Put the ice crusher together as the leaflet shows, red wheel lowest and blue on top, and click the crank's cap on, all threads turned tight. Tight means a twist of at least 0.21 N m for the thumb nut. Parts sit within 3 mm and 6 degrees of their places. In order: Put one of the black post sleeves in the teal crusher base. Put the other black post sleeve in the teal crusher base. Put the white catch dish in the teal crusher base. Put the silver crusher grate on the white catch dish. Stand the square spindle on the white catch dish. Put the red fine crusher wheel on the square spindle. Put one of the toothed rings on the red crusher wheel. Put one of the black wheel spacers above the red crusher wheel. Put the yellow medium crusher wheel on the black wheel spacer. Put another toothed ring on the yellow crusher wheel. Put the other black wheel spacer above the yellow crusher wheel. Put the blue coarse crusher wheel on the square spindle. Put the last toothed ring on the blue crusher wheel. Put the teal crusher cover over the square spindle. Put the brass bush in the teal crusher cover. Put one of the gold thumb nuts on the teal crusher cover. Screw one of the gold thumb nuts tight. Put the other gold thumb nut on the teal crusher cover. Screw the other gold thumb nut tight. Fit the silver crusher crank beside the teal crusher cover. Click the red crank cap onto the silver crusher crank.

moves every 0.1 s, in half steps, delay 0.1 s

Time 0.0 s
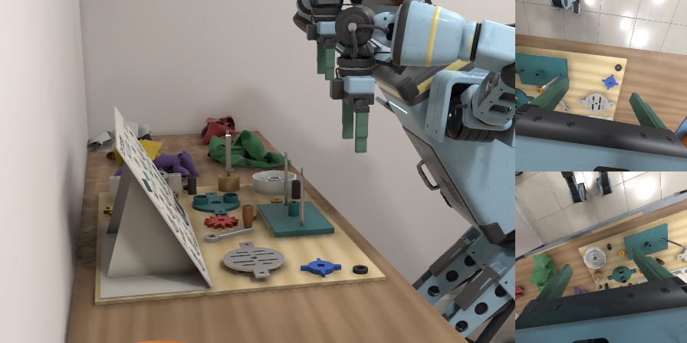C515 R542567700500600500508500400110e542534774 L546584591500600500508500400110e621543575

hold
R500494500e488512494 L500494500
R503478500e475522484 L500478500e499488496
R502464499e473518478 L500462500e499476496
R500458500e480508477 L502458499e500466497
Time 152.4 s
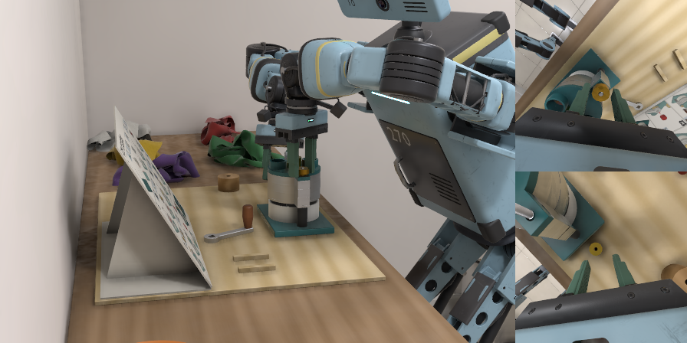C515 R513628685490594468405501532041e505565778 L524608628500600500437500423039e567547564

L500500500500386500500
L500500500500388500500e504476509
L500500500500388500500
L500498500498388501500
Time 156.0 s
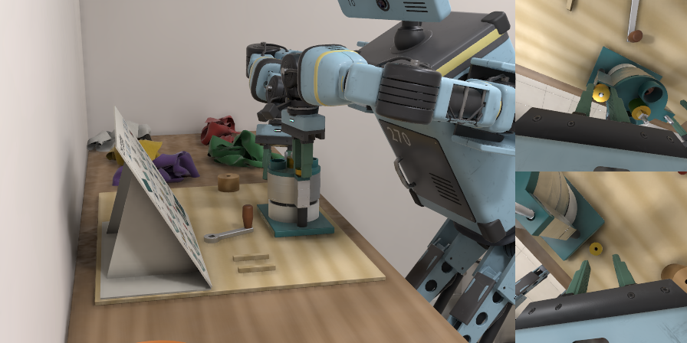C515 R513627685490594468405501532041e505565778 L525608628500600500470500596027e565556563

L498500501502614499500
L498500501502614499500
L498500501502606499500e496512501
L498500501500566500500
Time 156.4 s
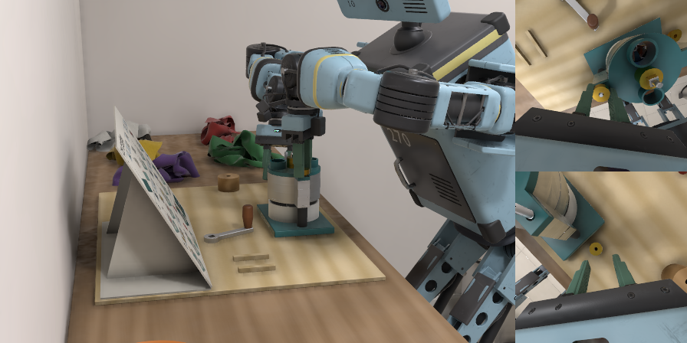C515 R513628685490594468405501532041e505566778 L525608628500600500551500586027e564559562

L498500501500524500500
hold
hold
L498498501500500500512
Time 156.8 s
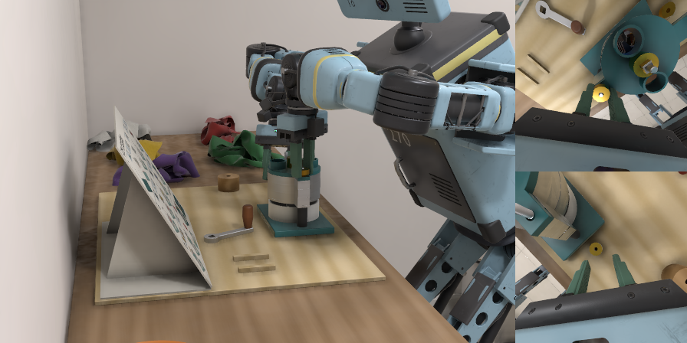C515 R513628685490594468405501532041e505566778 L525608628500600500567500574027e564560562

hold
L498500501
hold
L500500500500492500500
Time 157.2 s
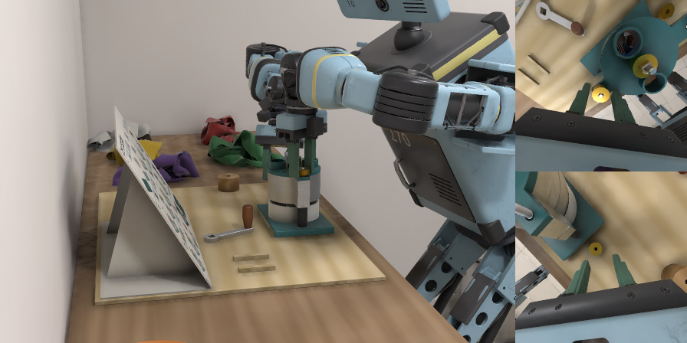C515 R513628685490594468405501532041e505566778 L524608628500600500567500574039e564560563

L500500500500452500500
L500500500500410500500e503488500
L500500500500392500500
L500500500500388500500e504484499
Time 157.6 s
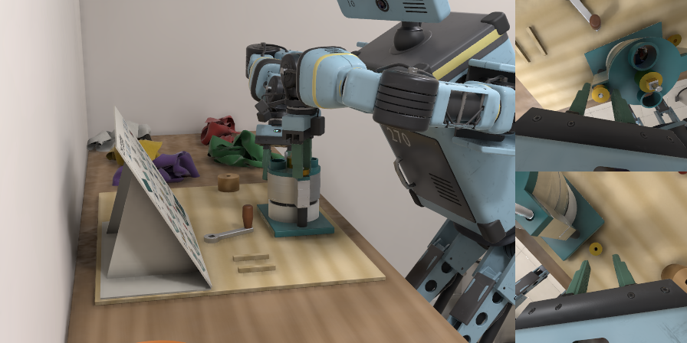C515 R513628685490594468405501532041e505566778 L524608628500600500528500596039e564559563

L502500499500388500500
L500500500500388500500
L500502500500388500500e502484503
L500500500498388501500
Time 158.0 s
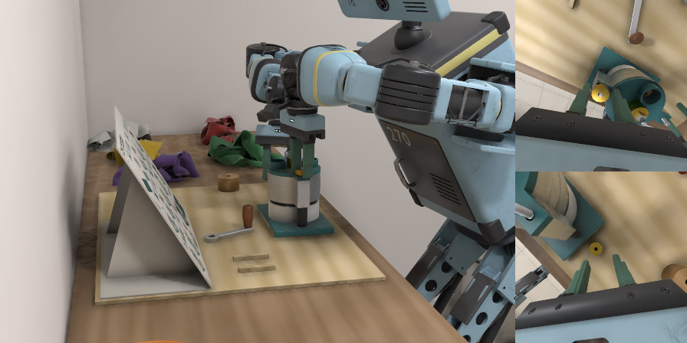C515 R513628685490594468405501532041e505566778 L524608628500600500447500585039e565556563

L500498500498386501500
L500500500500388500500e502484503
L500500500500388500500
L500500500500388500500e504478505
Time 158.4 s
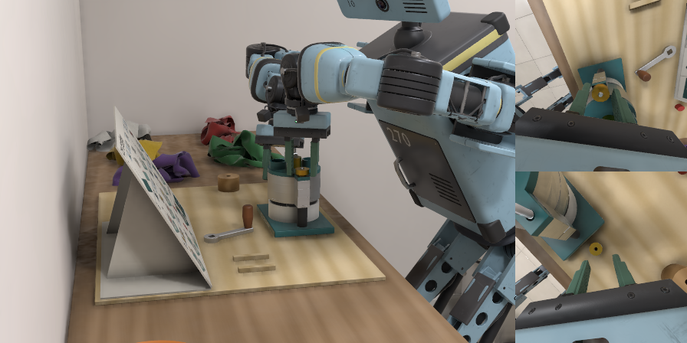C515 R513627685490594468405501532041e505566778 L524608628500600500401500517039e566553563

L500500500500388500500
L500500500500388500500
L500500500500386500500e505480504
L500500500500386500500
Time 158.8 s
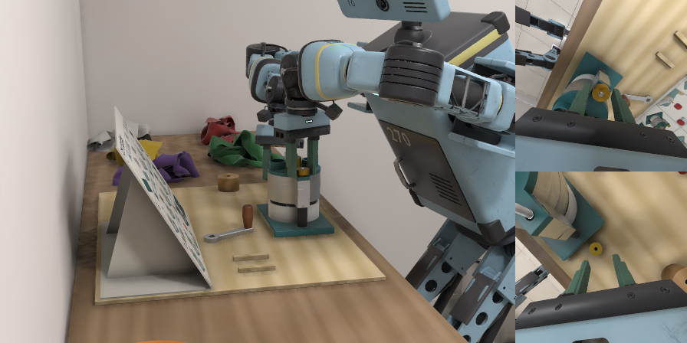C515 R513628685490594468405501532041e505566778 L524608628500600500422500437039e566549564

L500500500500388500500e505476506
L500500500500388500500
L500500500498388501500
L502500499499388498500e504476509
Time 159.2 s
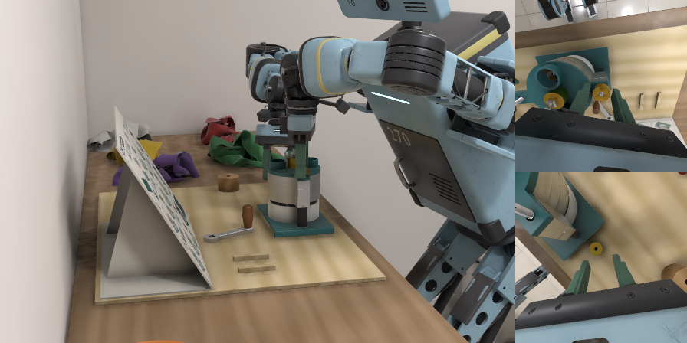C515 R513628685490594468405501532041e505566778 L524608628500600500496500400039e567544565

L500500500500388500500
L500500500498388501500
L500500500498388501500e506474511
L499500498500388500500
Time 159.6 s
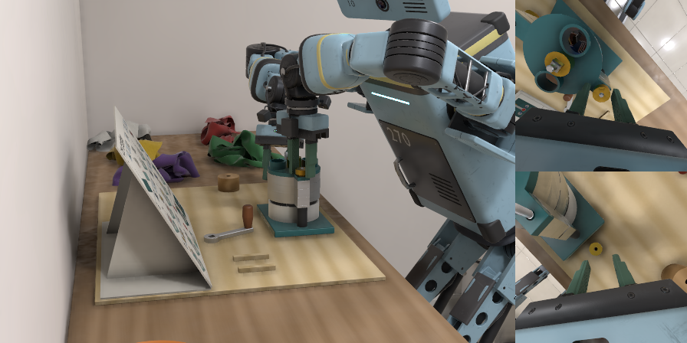C515 R513628685490594468405501532041e505566778 L524608628500600500572499430039e568539567

L500500500500388500500e507474510
L500500500498396501477
L500500500498434501500
hold
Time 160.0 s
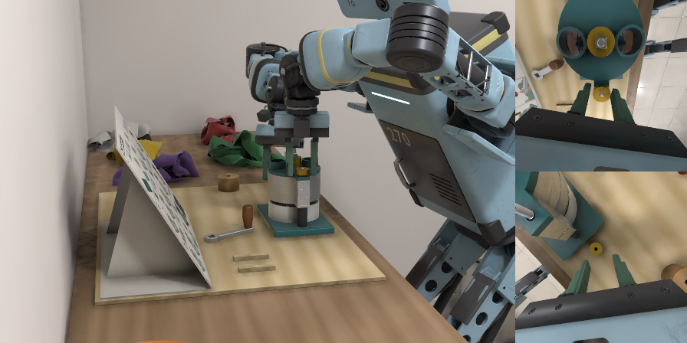C515 R513628685490594468405501532041e505566778 L524608628500600500600500501030e569534569

hold
L499500498500508500500
L499500498500546500500e499508496
L499500498502586499500
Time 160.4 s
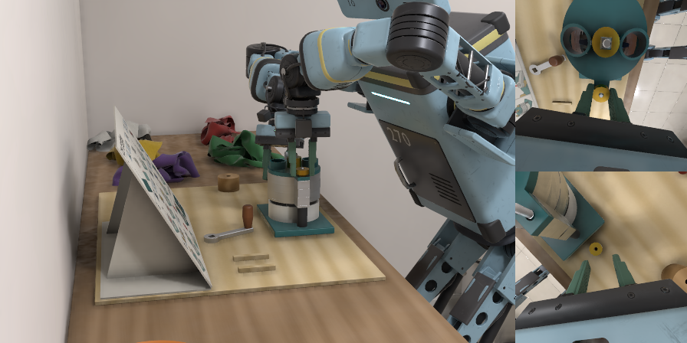C515 R513628685490594468405501532041e505566778 L524608628500600500600500499027e570533569

L498500501502606499500e496524485
L498500501502610499500
L498500501502610499500e494524489
L497500500502608499500
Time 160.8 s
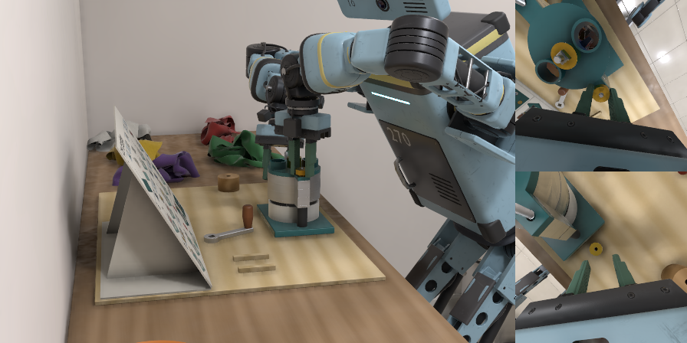C515 R513627685490594468405501532041e505566778 L524608628500600500570500429027e569538567

L497500500502608499500
L497500500502608499500e495522494
L498500501502608499500
L498500501502608499500
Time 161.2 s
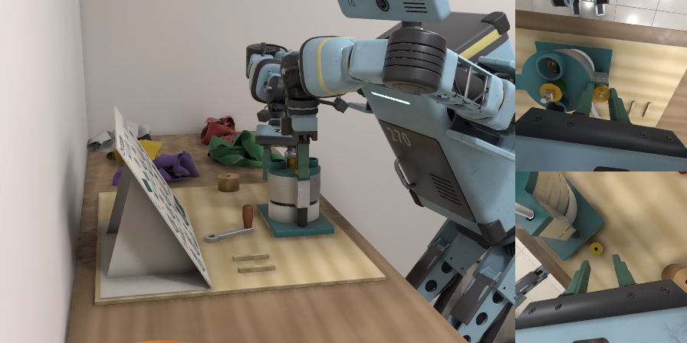C515 R513628685490594468405501532041e505566778 L524608628500600500497500400027e568543565

L498500501500608500500e495518496
L498500501500610500500
L498500501502610499500e496518495
L498500501502608499500
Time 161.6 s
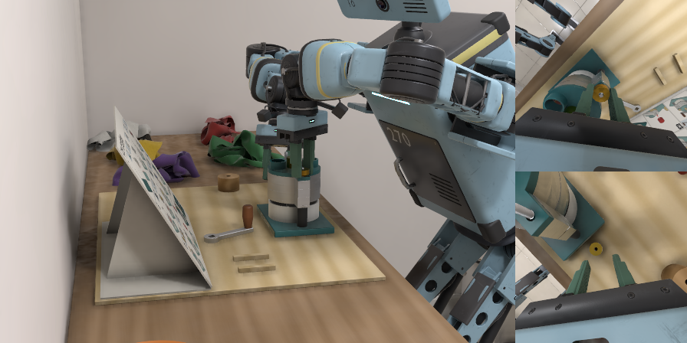C515 R513627685490594468405501532041e505566778 L524608628500600500425500434027e567547564

L498500501502608499500
L498500501502608499500e494518499
L498500501500608500500
L498500501502610499500e496512501
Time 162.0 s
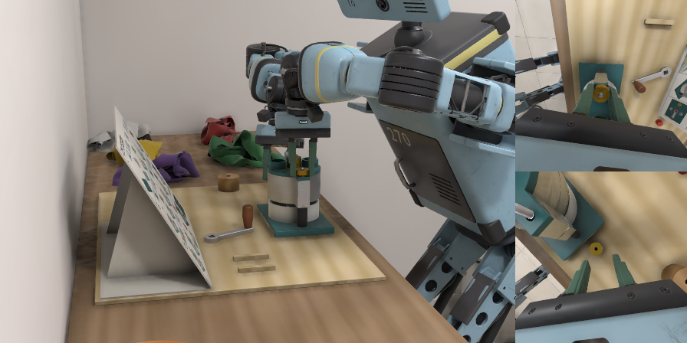C515 R513627685490594468405501532041e505566778 L524608627500600500400500508027e566551563

L498500501500610497500
L498500501500610497500
L498500501500610500500e494516502
L498500501500602500500
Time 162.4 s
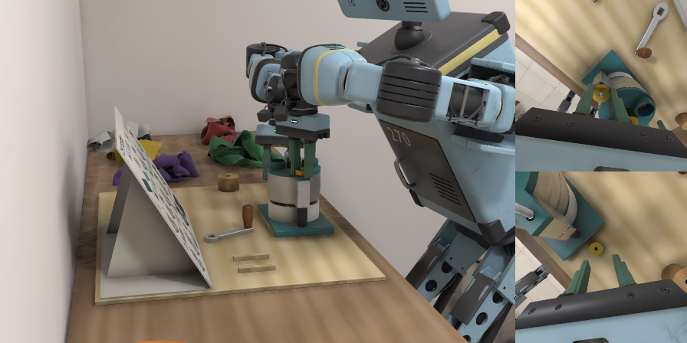C515 R513628685490594468405501532041e505566778 L524608628500600500438500578027e565555563

L498500501500564500500
L498500501500524500500
hold
hold
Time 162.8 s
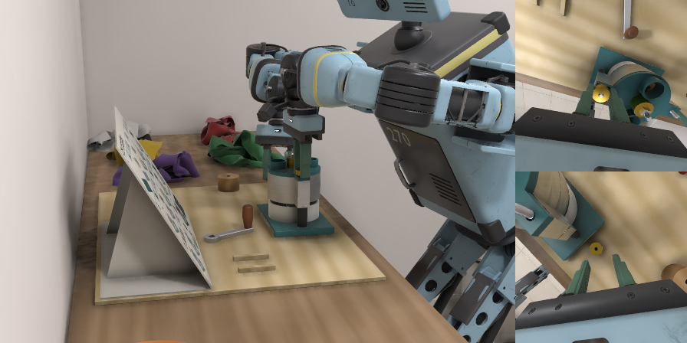C515 R513628685490594468405501532041e505566778 L524608628500600500471500596027e565557563

L498500501500526500500
L498500501500544500500e498502501
L498500501500534500500
hold
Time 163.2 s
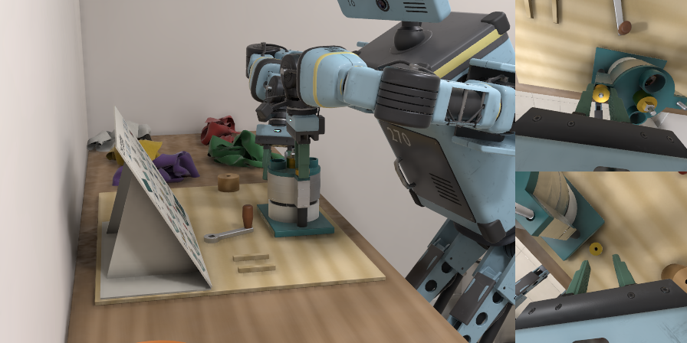C515 R513628685490594468405501532041e505566778 L524608628500600500488500599027e565558563

L500500500500506500500
hold
L500500500500504500511
hold
hold
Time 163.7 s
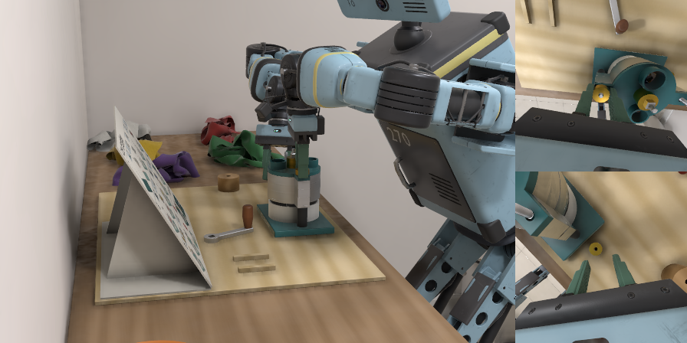C515 R513628685490594468405501532041e505566778 L524608628500600500492500600028e565558562

hold
hold
hold
R500510480 L493472500500500500493
R500520463501500502500 L480452497500496500500
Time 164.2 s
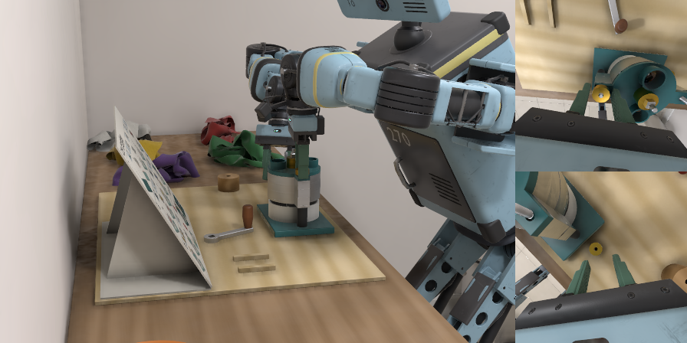C515 R513628685490594468405501532041e505566778 L524608628500600500493500600038e565558563

R501520462 L443474490500478500500e484482522
R500514470 L405514484500458500500e468500534
R500510483 L384536482500450500500e457520542
L378546481500450500500e453524550
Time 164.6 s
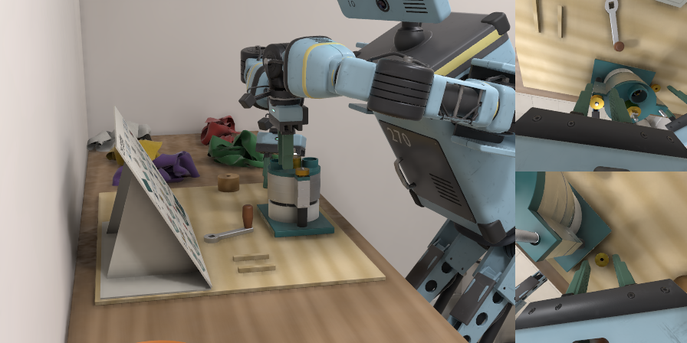C515 R513631677489594468405500532041e501567769 L513604626500600500477500597031e561555567

L390560483500452500500
L408570484500456503500
L436582488500472503500
R499500498 L462586493
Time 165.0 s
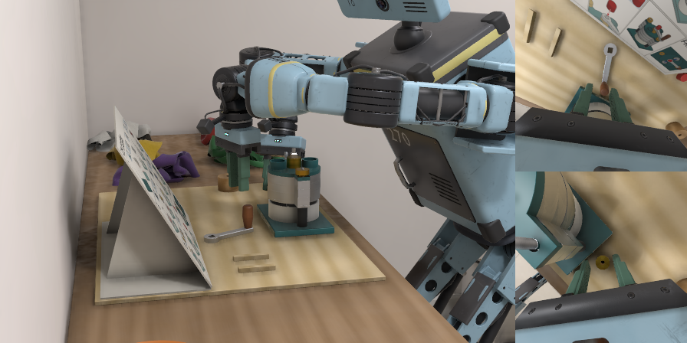C515 R513632677489594468405500532041e501568768 L489616622501600501445500583031e552562578

L483574498
L494554499e497524502
L500530500e500508500
L501512502
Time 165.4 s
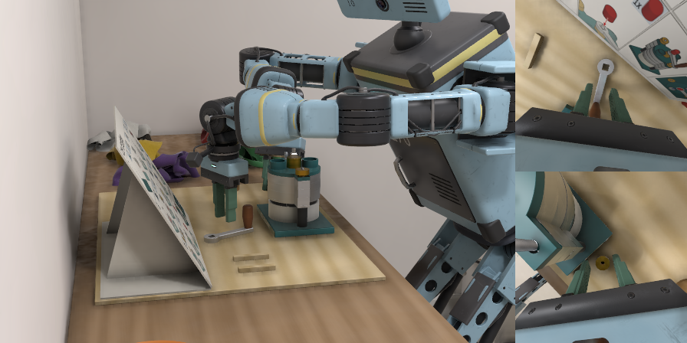C515 R513632676489594468405500532041e501568768 L484631621500600500441500581031e549570581

hold
hold
hold
R501516502
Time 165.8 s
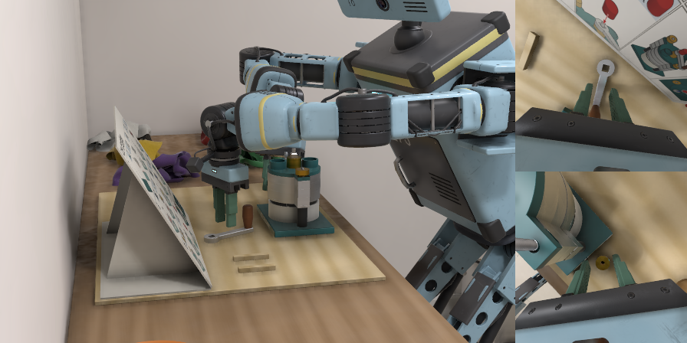C515 R513632676489594468405500532041e501567768 L484633621500600500441500581031e549571581

R501532502
R500534500
R500528500
R500518500
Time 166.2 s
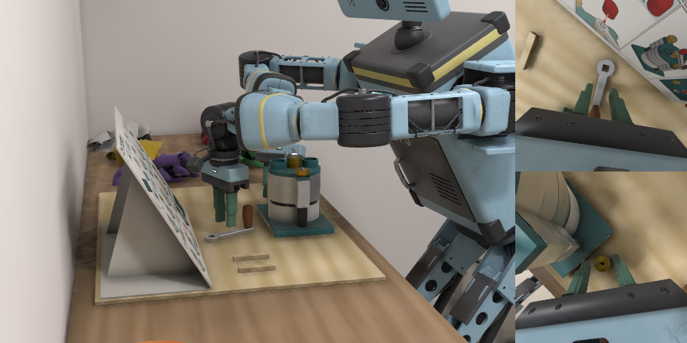C515 R513637676489594468405500532041e501571768 L484632621500600500441500581031e549571581

R500510500
R500504500
R500502500
R500502500500500500460
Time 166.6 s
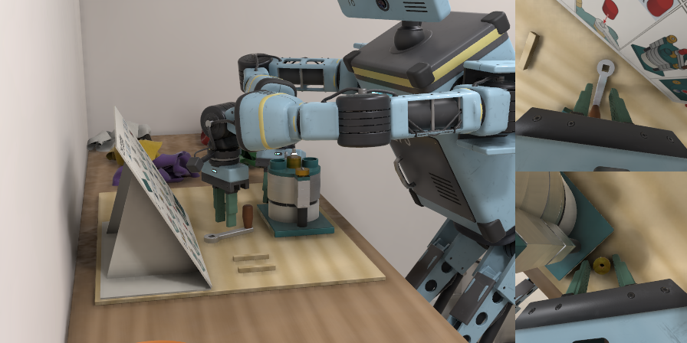C515 R513640676489594468405500532041e501572768 L484632621500600500441500581031e549571581

hold
hold
hold
hold
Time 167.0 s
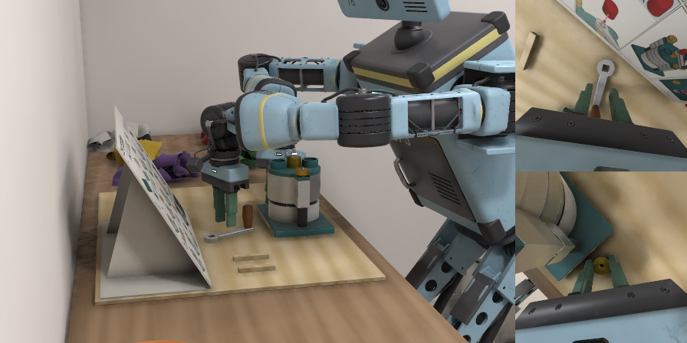C515 R513640676489594468405500532027e501572768 L484632621500600500441500581031e549571581

hold
R500472500
R500440500
R502412499e504444509 L502500499
R503398500
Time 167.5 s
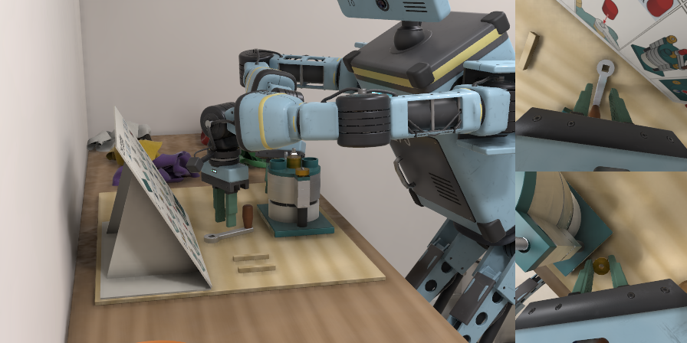C515 R513632677489594468405500532027e501569768 L484632621500600500441500581031e549571581

R503392498
R504394492499500498500
R509404476e504444479
R516416458
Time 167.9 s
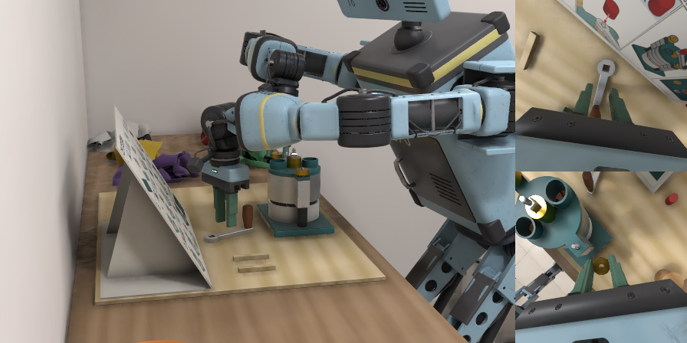C515 R513609675490594467405501532027e503557769 L484633621500600500441500581031e549571580

R519442446
R520470443
R511502462500500500500
R505520486
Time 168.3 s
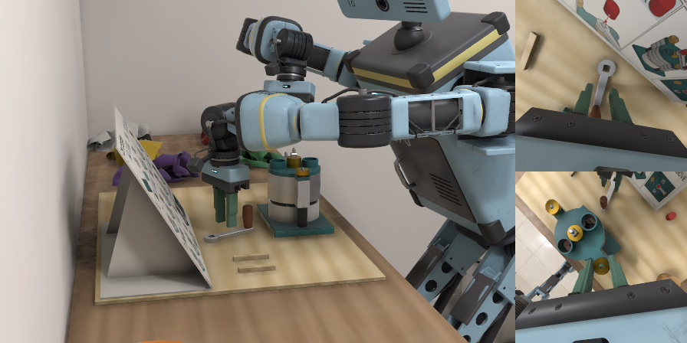C515 R517598664490594468405500532027e502548757 L484633621500600500441500581031e549571580

R500520500
R500510500
R500504500 L500500500
hold
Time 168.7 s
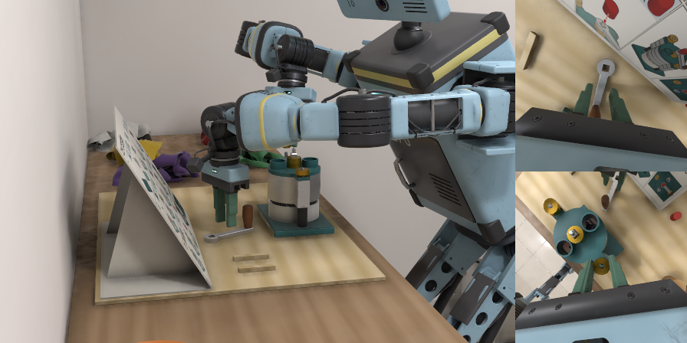C515 R518602663490594468405501532027e501549755 L484633621500600500441500581031e549571580

hold
hold
R499510498
R499518498501500502500
R500520500
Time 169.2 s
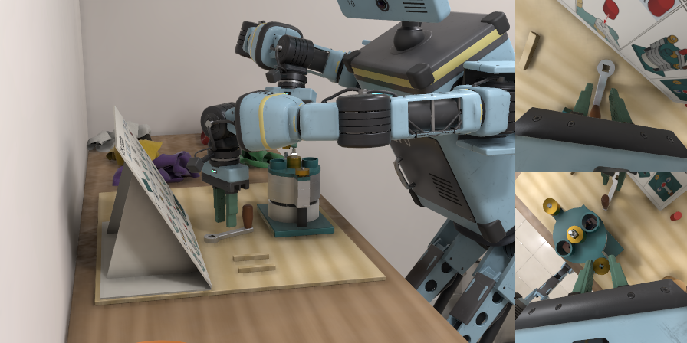C515 R517603663490594468405501532027e500550755 L484632621500600500441500581031e549571580

R500518500e499502498
R500516500
R500512500
hold
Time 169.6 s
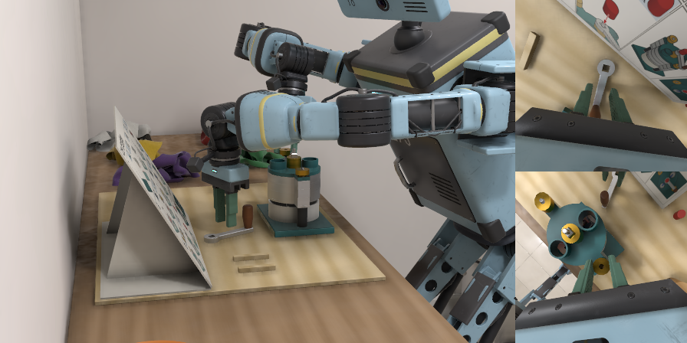C515 R517607663489594468405500532027e500551754 L484632621500600500441500581031e549570581

hold
R500502500500500500512
hold
hold
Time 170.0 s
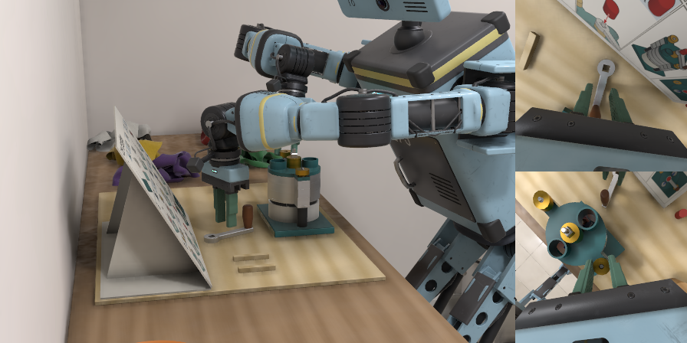C515 R518607663489594468405500532027e500551755 L484633621500600500441500581031e549571581

hold
R500500500503500500500
R498500501512500496500
R500502503522500493500
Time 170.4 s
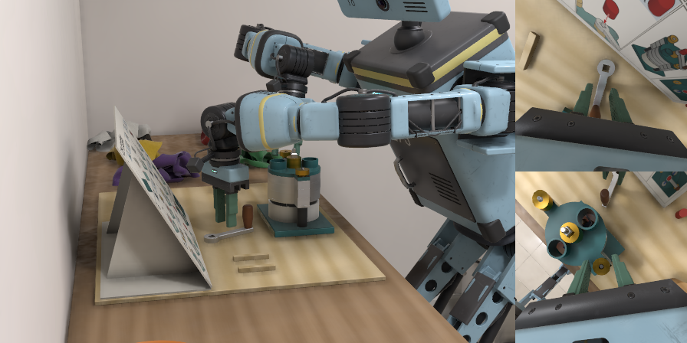C515 R518608663489594469405500532039e500551754 L484633621500600500441500581031e549571581

R502502503527500490500
R502502503529500488500
R502500503530500490500
R502500503527500492477
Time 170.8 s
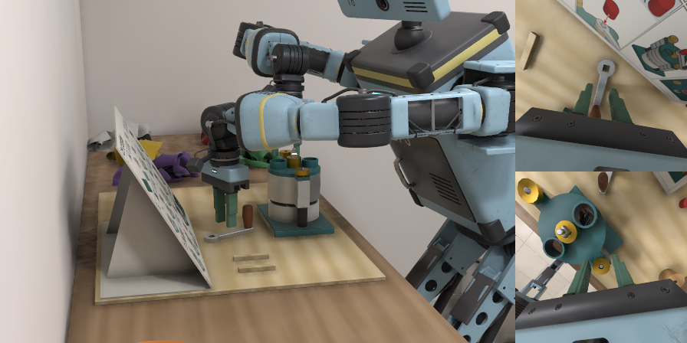C515 R518608664496599487405500532039e499549746 L484633621500600500441500581031e549571581

R502500503516500495500
hold
hold
R501500502500508500500e503492500
